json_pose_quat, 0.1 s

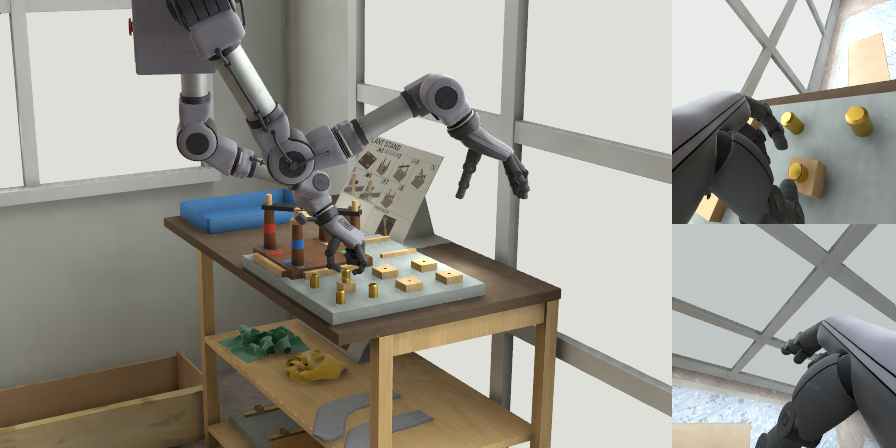R 586 -210 1235, 0 0 -100, 100 0 0, 96, tips 15 -12 123, 26 105 124, 5 106 125, -16 106 122, -40 102 103. L 385 280 919, 0 0 -100, -87 50 0, 18, tips 15 -24 108, 23 -69 110, 5 -44 74, -11 -40 66, -27 -38 59. Base. Camera -13 -2113 1716, 15 95 -27, 99 -15 0
{"right": {"position": [0.586, -0.210, 1.235], "rotation": [0.000, -0.707, -0.707, 0.000], "gripper": 0.096, "thumb": [0.015, -0.012, 0.123], "index": [0.026, 0.105, 0.124], "middle": [0.005, 0.106, 0.125], "ring": [-0.016, 0.106, 0.122], "little": [-0.040, 0.102, 0.103]}, "left": {"position": [0.385, 0.280, 0.919], "rotation": [0.002, -0.499, 0.866, -0.001], "gripper": 0.018, "thumb": [0.015, -0.024, 0.108], "index": [0.023, -0.069, 0.110], "middle": [0.005, -0.044, 0.074], "ring": [-0.011, -0.040, 0.066], "little": [-0.027, -0.038, 0.059]}, "base": [0.000, 0.000, 0.000]}

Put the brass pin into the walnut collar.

{"left": {"position": [0.385, 0.280, 0.905], "gripper": 0.019, "thumb": [0.015, -0.023, 0.108], "ring": [-0.012, -0.041, 0.065], "little": [-0.027, -0.037, 0.059]}}
